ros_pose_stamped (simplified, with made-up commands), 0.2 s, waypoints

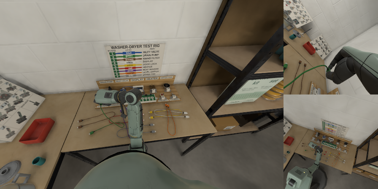R 551 113 1071, 49 35 -80, 20 85 49, 1, tips 19 42 148, 21 71 149, 8 54 76, -14 51 67. Base. Head -17 46. Camera 107 -23 1547, 67 -20 -72, -29 -96 0
pose: {position: {x: 0.5508, y: 0.1135, z: 1.0711}, orientation: {x: 0.160, y: 0.934, z: 0.226, w: 0.226}}
gripper: {position: 0.0014}
thumb: {thumb_x: 0.0191, thumb_y: 0.0419, thumb_z: 0.1475}
index: {index_x: 0.0214, index_y: 0.0707, index_z: 0.1491}
middle: {middle_x: 0.0084, middle_y: 0.0541, middle_z: 0.0755}
ring: {ring_x: -0.0143, ring_y: 0.0515, ring_z: 0.0668}
base: {forward: 0.0000, left: 0.0000, turn_left: 0.000}
head: {pan: -0.296, tilt: 0.800}

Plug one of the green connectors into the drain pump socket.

pose: {position: {x: 0.5518, y: 0.1077, z: 1.0956}, orientation: {x: 0.250, y: 0.920, z: 0.270, w: 0.136}}
gripper: {position: 0.0001}
thumb: {thumb_x: 0.0225, thumb_y: 0.0641, thumb_z: 0.1395}
index: {index_x: 0.0247, index_y: 0.0490, index_z: 0.1402}
middle: {middle_x: 0.0083, middle_y: 0.0534, middle_z: 0.0762}
ring: {ring_x: -0.0143, ring_y: 0.0515, ring_z: 0.0667}
